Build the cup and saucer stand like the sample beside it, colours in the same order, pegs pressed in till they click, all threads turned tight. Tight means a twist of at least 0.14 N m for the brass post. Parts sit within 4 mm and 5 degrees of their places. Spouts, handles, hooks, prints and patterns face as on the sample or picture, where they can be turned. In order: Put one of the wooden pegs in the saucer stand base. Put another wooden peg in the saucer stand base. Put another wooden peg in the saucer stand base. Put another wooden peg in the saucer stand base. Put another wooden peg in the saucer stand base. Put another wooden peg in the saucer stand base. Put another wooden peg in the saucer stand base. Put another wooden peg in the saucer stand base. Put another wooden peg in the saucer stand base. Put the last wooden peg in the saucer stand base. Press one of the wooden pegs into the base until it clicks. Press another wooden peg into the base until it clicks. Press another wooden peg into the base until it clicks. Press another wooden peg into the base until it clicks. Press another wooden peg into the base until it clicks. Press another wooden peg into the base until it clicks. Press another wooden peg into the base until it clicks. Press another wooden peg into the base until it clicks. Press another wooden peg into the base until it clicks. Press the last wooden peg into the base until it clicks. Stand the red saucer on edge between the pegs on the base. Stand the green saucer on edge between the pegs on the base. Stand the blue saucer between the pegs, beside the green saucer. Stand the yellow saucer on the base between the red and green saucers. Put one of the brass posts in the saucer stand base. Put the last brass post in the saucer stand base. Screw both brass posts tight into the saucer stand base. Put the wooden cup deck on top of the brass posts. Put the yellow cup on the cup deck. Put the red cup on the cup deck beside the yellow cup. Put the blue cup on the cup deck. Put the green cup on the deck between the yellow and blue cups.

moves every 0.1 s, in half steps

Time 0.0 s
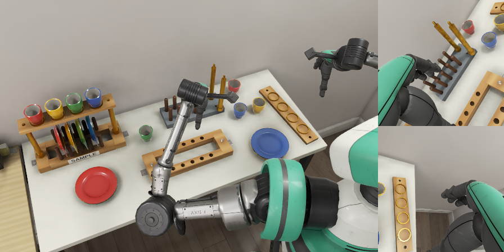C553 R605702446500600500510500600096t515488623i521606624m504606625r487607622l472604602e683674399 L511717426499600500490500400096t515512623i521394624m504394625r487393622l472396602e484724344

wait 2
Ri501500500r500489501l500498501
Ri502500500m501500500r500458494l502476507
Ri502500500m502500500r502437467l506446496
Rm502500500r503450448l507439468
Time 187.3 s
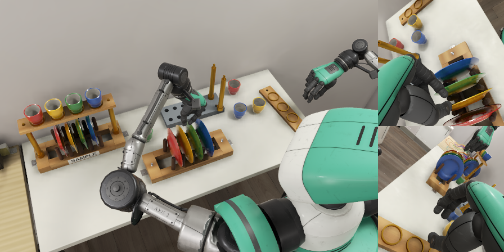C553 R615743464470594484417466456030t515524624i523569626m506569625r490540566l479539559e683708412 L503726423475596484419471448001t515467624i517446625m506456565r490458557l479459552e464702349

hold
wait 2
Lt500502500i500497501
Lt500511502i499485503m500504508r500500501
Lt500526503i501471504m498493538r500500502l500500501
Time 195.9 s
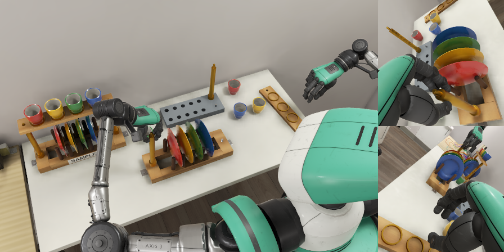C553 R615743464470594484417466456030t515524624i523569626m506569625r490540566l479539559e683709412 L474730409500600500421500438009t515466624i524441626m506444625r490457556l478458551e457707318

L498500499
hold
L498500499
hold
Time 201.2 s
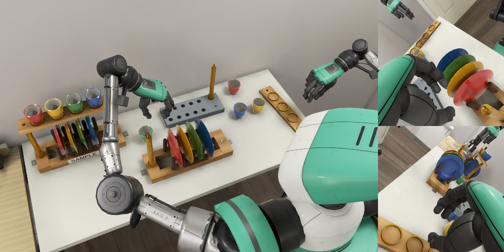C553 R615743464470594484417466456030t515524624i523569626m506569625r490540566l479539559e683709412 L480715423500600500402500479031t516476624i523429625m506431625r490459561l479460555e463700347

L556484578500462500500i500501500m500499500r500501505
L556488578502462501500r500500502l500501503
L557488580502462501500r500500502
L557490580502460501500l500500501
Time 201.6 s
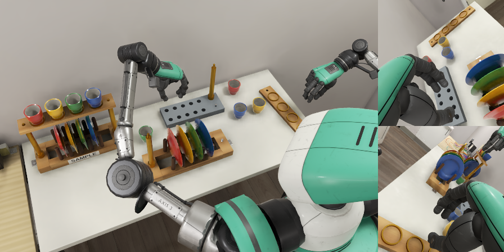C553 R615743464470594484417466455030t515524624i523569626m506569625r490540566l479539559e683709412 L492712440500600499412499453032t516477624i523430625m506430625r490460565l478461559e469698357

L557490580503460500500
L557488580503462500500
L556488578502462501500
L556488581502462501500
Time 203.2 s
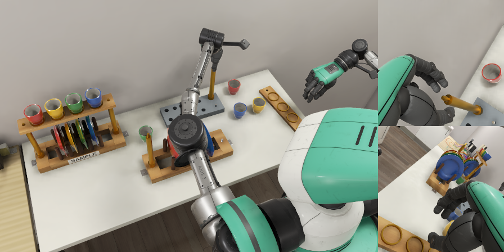C553 R615743464470594484417466455030t515524624i523569626m506569625r490540566l479539559e683709412 L526726489500600500489500401032t516477624i523430625m506430625r490460566l478461559e503694384

hold
L496522499t499495500i500505500m500505500e492504497
L493540500
L493542500t500495500i500505500m500505500
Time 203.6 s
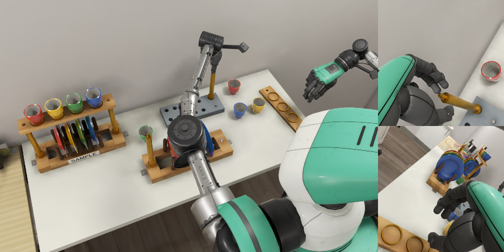C553 R615743464470594484417466456030t515524624i523569626m506569625r490540566l479539559e683708412 L525730489499600500488500401025t515473624i523433625m506433625r490460566l478461559e502695384

L497530500t500496500i500505500m500505500
L500514500t500496500i500505500m500505500
Lt500496500i500505500m500505500
Lt500496500i500505500m500505500
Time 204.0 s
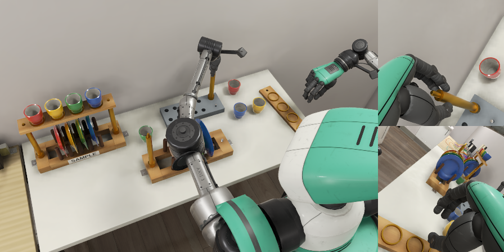C553 R615743464470594483417466456030t515524624i523569626m506569625r490540566l479539559e683708412 L525734489499600500488500401014t515469624i523439625m506439625r490460566l478461559e502697384

Lt500496500i500505500m500505500
Lt500501500i500500499m500503500
Lt501494498i500502499m500501499r500500499
L500492500t501488496i499504498m500503497r500500497l500500498
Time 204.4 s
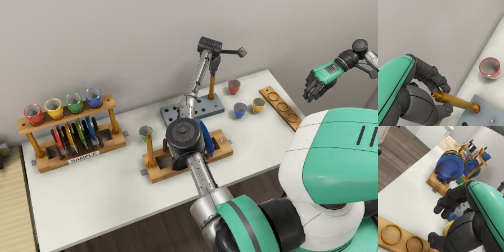C553 R615743464470594484417466456030t515524624i523569626m506569625r490540566l479539559e683708412 L525734489499600500488500401012t515469625i524441625m506442626r490460566l478461559e502697384

L500480500t501487496i499506498l501500497
L500464500t500491497i499505498m500504498r500500497
L500454493i499505499r500500497l501499497
L507448465t501491498r500500497
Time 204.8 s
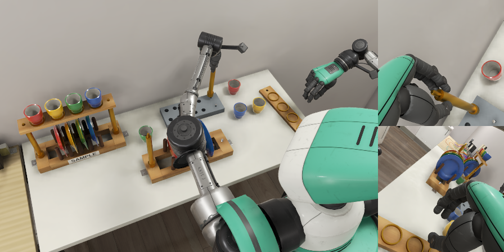C553 R615743464470594483417466456030t515524624i523569626m506569625r490540566l479539559e683708412 L525730489499600500488500401011t515467624i524441625m506441625r490460563l479461557e502694384

L510450432t501489497i499506498m500505498r500500497l500500498
L512466406t501488497i499507498m500506498r500500497l500500498e412488450
L513482394498500499500l500500498e416492442
L516494391r500499497l500499498e426498443
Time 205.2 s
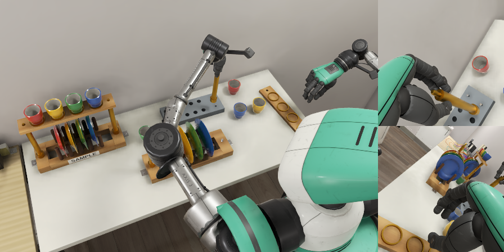C553 R615743464470594483417466456030t515524624i523569626m506569625r490540566l479539559e683709412 L528721472499600501488501401010t515467624i524441626m507442625r490460559l479460553e486692374

L519498391t502488496l500499498e436500443
L517506389e443504443
L516504394r499499499l500499499e450502444
L515510405
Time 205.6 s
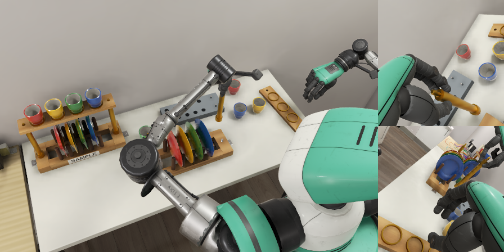C553 R615743464470594483417466456030t515524624i523569626m506569625r490540566l479539559e683708412 L531721450499600501488501401010t515466624i524441626m507442625r490459557l478459551e474692362

L513516421
L508520440r500498499
L506522459
L506522476
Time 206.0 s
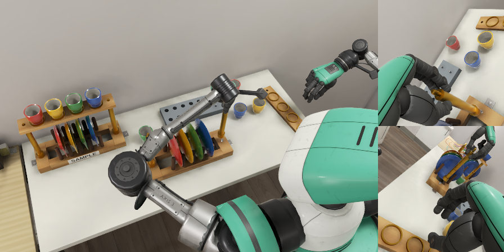C553 R615743464470594483417466456030t515524624i523569626m506569625r490540566l479539559e683708412 L533725437500600501488501401010t515466624i524441626m507442625r490457556l478458551e468694356

L503522490
L501514496
hold
hold
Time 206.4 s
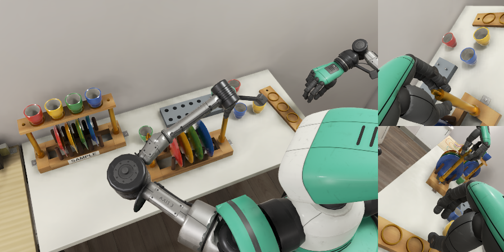C553 R615743464470594483417466456030t515524624i523569626m506569625r490540566l479539559e683708412 L534728435500600500488500401010t515466624i524441626m507442625r490457556l478458551e468696355

L500500503
L502502504
L504502505
L504500505
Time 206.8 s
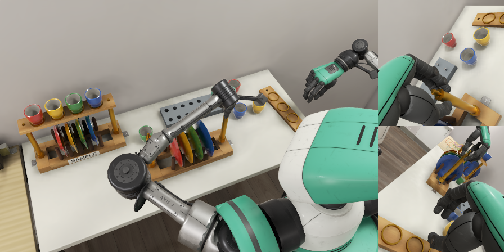C553 R615743464470594484417466456030t515524624i523569626m506569625r490540566l479539559e683708412 L534729436500600500488500401010t515466624i524441626m507442625r490457556l478458551e468696356

L504500505
L504502505
hold
L502500501
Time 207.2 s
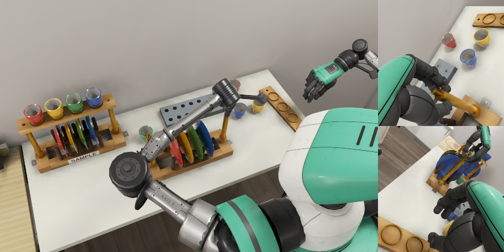C553 R615743464470594484417466456030t515524624i523569626m506569625r490540566l479539559e683708412 L535729437500600500488500401010t515466624i524441626m507442625r490457556l478458551e469696357

hold
hold
L501500498
L501504498
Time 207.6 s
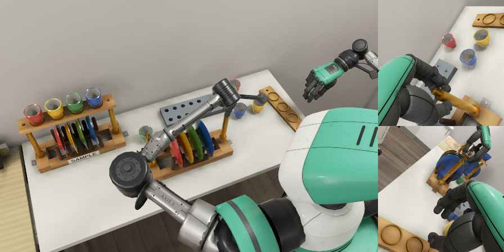C553 R615743464470594484417466456030t515524624i523569626m506569625r490540566l479539559e683708412 L535729437500600500488500401010t515466624i524441626m507442625r490457556l478458551e469696357

L500508500
L498508499
L495506496
L493506492
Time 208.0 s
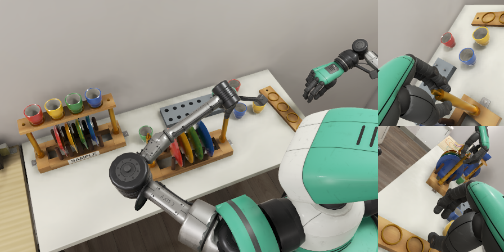C553 R615743464470594484417466456030t515524624i523569626m506569625r490540566l479539559e683708412 L535731437500600500488500401010t515466624i524441626m507442625r490457556l478458551e469697356

hold
L498500499
hold
hold
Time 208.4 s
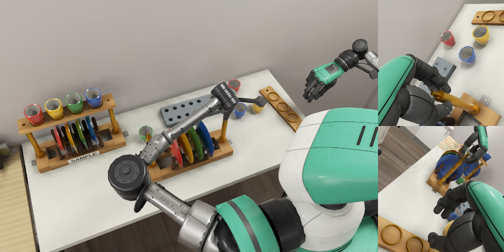C553 R615743464470594484417466456030t515524624i523569626m506569625r490540566l479539559e683708412 L534732436500600500488500401010t515467624i524442625m507443625r490457556l478458551e468697355

L498500499500536500500
L497500500500572500500e489514484
L497500500498588499500
L499498502500588497500
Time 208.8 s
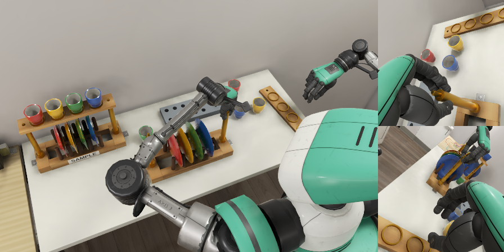C553 R615743464470594483417466456030t515524624i523569626m506569625r490540566l479539559e683709412 L534732436499600500450499413010t517467624i524441626m507443625r490457556l478458551e467700354

L499498502501588498500i498508497
L497498500501592498500e521518531
L496498502500598500500
L498498503500602500500
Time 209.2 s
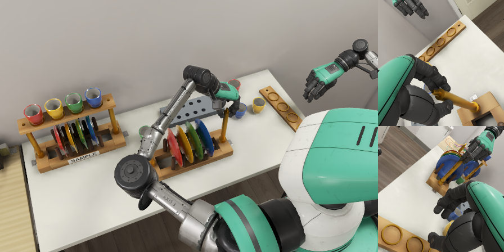C553 R615743464470594484417466456030t515524624i523569626m506569625r490540566l479539559e683709412 L534732437499600500404499471010t518466624i524440626m507443625r490457556l478458551e471704360

L498498503498604499500t498490497
L496498505498604499500e571490572
L496498505500606500500
L496498505500598500500
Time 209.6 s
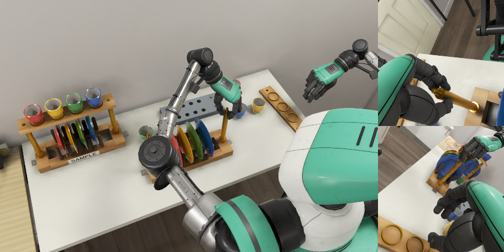C553 R615743464470594484417466455030t515524624i523569626m506569625r490540566l479539559e683709412 L534732437500600500410500544010t517465624i524438626m507442625r490457556l478458551e485703374

L496498502500564500500
L496498502
Lt497492498i498512496
hold
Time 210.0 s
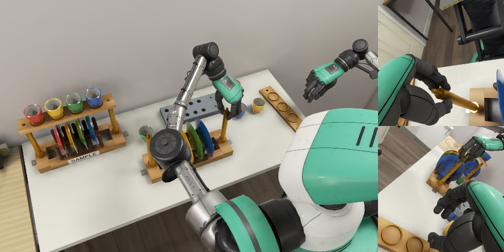C553 R615743464470594484417466455030t515524624i523569626m506569625r490540566l479539559e683709412 L534732437501600500420501560010t516464624i525438626m507441625r490457556l478458551e492702379

R493498500t500499500i500501500m500501500 Lt498494498i498509497m499505498
R467490490502496497500 Lt500498499i499503499m500502499
R436478478505490494500m500501500 L495496504t501501500i500499500m500499500
R414470471505486491500 L496486502t501501500i500499500e500482500
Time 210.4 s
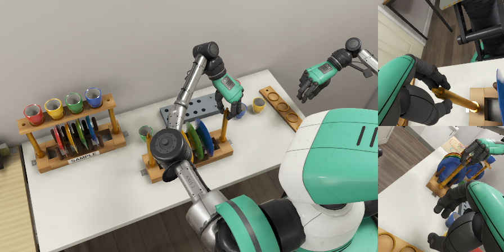C553 R607740461473595484419469451031t515524624i523570626m506570625r490540566l479539559e681709413 L534732437500600500420500560012t517465624i525436626m506439626r490457556l478458551e492702379

R406468468506484489500 L496474502t501502500i500499500m500499500e502468501
R403466466507484490500 L497454500t500503500i499499500m500498500e504460501
R404466464507484490500 L494440498500498503500t500506500i499496499m500494499r500501501l500501501e504462498
R404466464506484492500 L477440487500486503500t499509500i499494498m500490498r500501502
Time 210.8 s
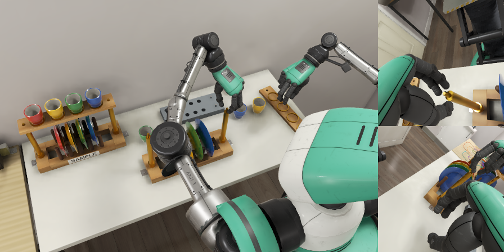C553 R587734454482597486423478440031t515524624i523570626m506570625r490540566l479539559e672708421 L533722437500600500419499559021t517469624i524433626m506435625r490457556l478459551e492695379

R404468464506484492500 L456452479500472500500t498508500i499495499m500492499r500502506l501502505
R403466466509484492500e429484536 L438466472498464499500i500498500m500496500r500501504l501501504
R401466464509484492500e423478534 L430480469498462499500r500503504
R404466464508486493500e418476531 L427490467500462500500i500501500r500501505l501501503
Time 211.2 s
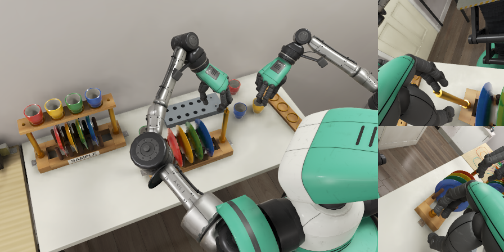C553 R567727447490599490430486430031t515524624i523570626m506570625r490540566l479539559e656705429 L520716431500600500407500536032t515476624i524429626m506429625r490460562l479460556e481694370

R406468465508486493500e412476526 L428494465500464500500
R406468465509484492500e407472519 L430496466500464500500m500501500l500501503
R404472464510484493500e402472513 L429498468500464500500
R407478464509484495500e402474506 L426498468500462500500r500500501
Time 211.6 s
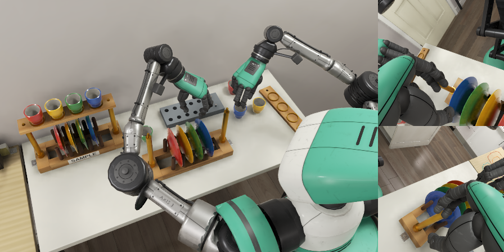C553 R547721440497600496437494422031t515524624i523570626m506570625r490540566l479539559e637700433 L505715425500600501401500510031t515476624i524429625m506430625r490460565l479461559e469695356

R413486466509486495500e410476499 L427498467500462500500
R434506474506490495500e432488496 L429500468497464500500
R457522484505492496500 L429498468497464500500
R481518495 L430498469500464500500
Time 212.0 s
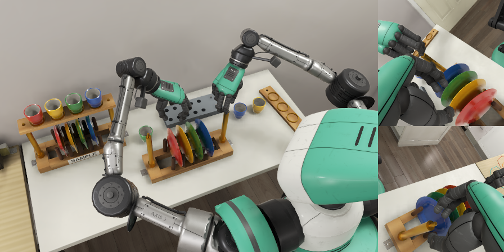C553 R535722435500600500443500418031t515524624i523570626m506570625r490540566l479539559e621697432 L491715418500600500401500486031t515476624i524429625m506430625r490460566l479462559e462697343

L432504468500464500500
R501500498 L429508468500464500500e483500434
L433514469500464500500e486504439
L446526476500468500500
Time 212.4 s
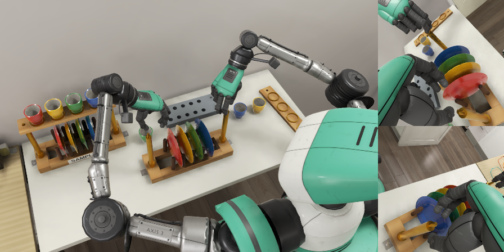C553 R535723435500600500443500417031t515524624i523570626m506570625r490540566l479539559e621697432 L477717412500600500408500461031t515476624i524429625m506430625r490460566l479462559e458698329

L464536485500476500500
L480526493499486502500
R502500501 L495510496
hold
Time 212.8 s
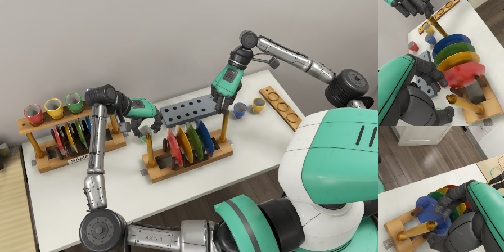C553 R535723435500600500443500418031t515524624i523570626m506570625r490540566l479539559e621697432 L471722409500600500413500450031t515476624i524429625m506430625r490460566l479462559e457699323

hold
hold
Le500490497
Le500478490
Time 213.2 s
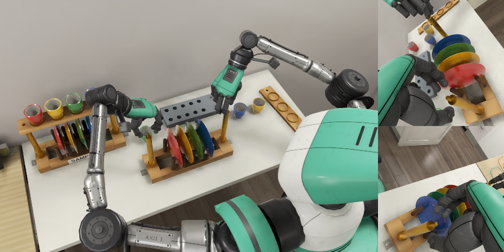C553 R535723435500600500443500418031t515524624i523570626m506570625r490540566l479539559e621697432 L472722409500600499413500450031t515476624i524429625m506430625r490460566l479462559e457699322

Le500472493
Le500472493
Le500470493
Le500474493
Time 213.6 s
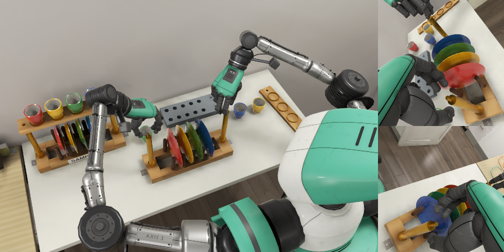C553 R535723435500600500443500418031t515524624i523570626m506570625r490540566l479539559e621698432 L472722409500600499413499450031t515476624i524429625m506430625r490460566l479462559e457693321

Re501498498 Le503472492
Le505474494
Le505472496
Le505476494
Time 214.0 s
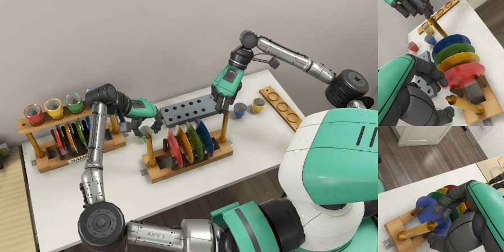C553 R535723435500600500443500418031t515524624i523570626m506570625r490540566l479539559e621698432 L472722409500600500413499451031t515476624i524429625m506430625r490460566l479462559e458687320

hold
hold
L500500500
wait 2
Re503490500
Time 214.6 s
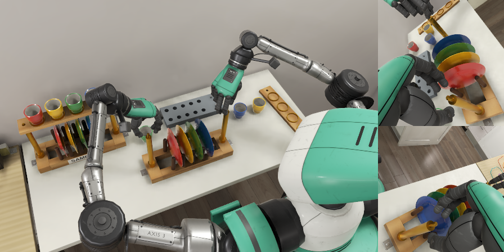C553 R535723435500600500443500418031t515524624i523570626m506570625r490540566l479539559e621698432 L472722410500600500413500451031t515476624i524429625m506430625r490460566l479462559e458685320

Re508474499
Re508462499
Re510458497
R500498500e509458495
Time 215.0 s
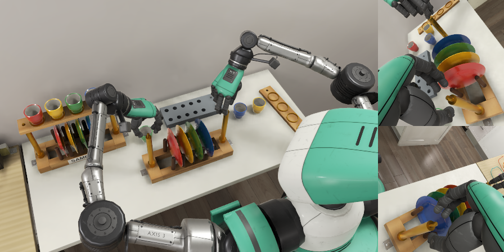C553 R535723435500600500444500417031t515524624i523570626m506570625r490540566l479539559e623691432 L472722410500600500413499451031t515476624i524429625m506430625r490460566l479462559e458686320

Re508462493
hold
hold
hold
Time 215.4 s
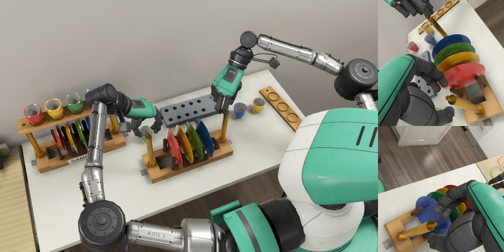C553 R535723435500600500443500418031t515524624i523570626m506570625r490540566l479539559e623686431 L472722409500600500413500451031t515476624i524429625m506430625r490460566l479462559e458685320

R503518502t500501501i500498500m500498500 L498520499i500502500m500502500
R506534502t500502500m500499500 L498542496t500499500m500501500
R504544501t501506499i500496499m500497499r500500498l500500498 L498550496t500494499i500503499m500503499r500499498l500499499
R502540501t500502500i500498500m500499500r499500500l501500500 L501542498501492498500t500501500i500501500m500500501r500499500l500499501
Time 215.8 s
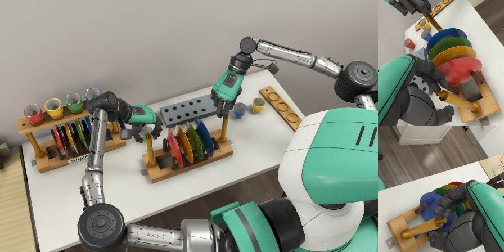C553 R535730436500600500444500417025t515527624i523567625m506568625r490540565l479539558e624689432 L471730409500600500413500450026t515473623i524432625m506432625r490460565l478461559e458688319

R500524500i501500500r500500501l500500501 L501524498500456500500t500497500i500502500m500502500r500500499l501500500
Rl500500501 L502510497499420502500t500501501i500500501m500500501r500500501l501500501
R500498497t500499500i500501500 L504498495502404501500t500498500i500501500m500502499
L504498495502406501500t500501500i500499500m500499500
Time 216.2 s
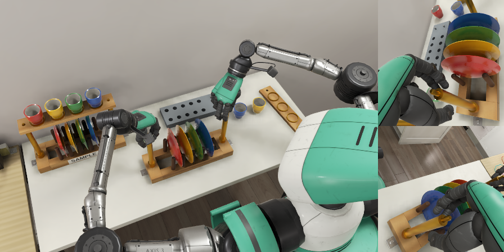C553 R535732435500600500443500418027t515526624i524568625m506568625r490540566l479539560e625691432 L471732409499600500452500412025t515473624i524433625m506433625r490459566l479461560e458692308

L503498500500410500500t500501500
L503500502500414500500m500499500
L503500502500414500500e505498491
L502500501500414500500
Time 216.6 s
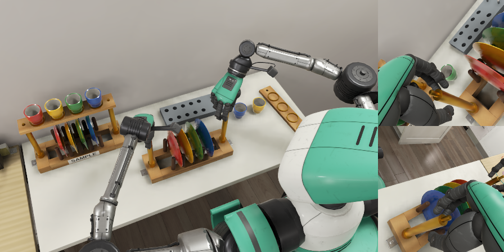C553 R535732436500600500443500418027t515526624i524568625m506568625r490540566l479539560e624691432 L472732409500600500513500401027t515474624i524432625m506432625r490459566l479461560e458694302

L502498501499410502500
L500502500499406502500e499466544
L502500501499400502500
R502500501 L500500503499394502500
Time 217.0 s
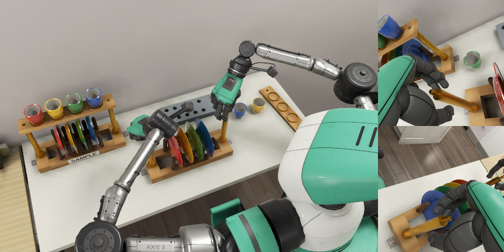C553 R535732436500600500443500418027t515526624i524568625m506568625r490540566l479539560e624691432 L473732409500600500573500431027t515474624i524432625m506432625r490459566l479461560e458688310

L500498503499392502500e513442598
L499498502499390502500
L499498502499390502500e529450603
L502500501497398500500
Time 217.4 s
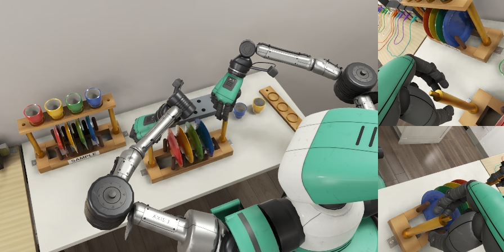C553 R535732436500600500443500417027t515526624i524568625m506568625r490540566l479539560e625691432 L472732410500600502600500502027t515474624i524432625m506432625r490459566l479461560e462678330

L502498501497434500500
L501500498497474500500
L498500499
hold
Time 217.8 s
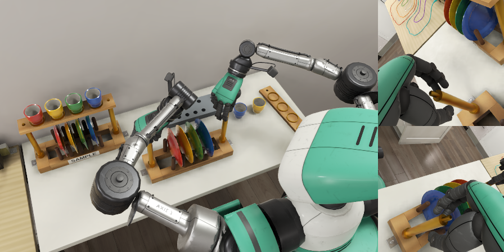C553 R535732436500600500443500417027t515526624i524568625m506568625r490540566l479539560e625691432 L472732410500600500598500522027t515474624i524432625m506432625r490459566l479461560e464676337

hold
hold
L503500500
hold
hold
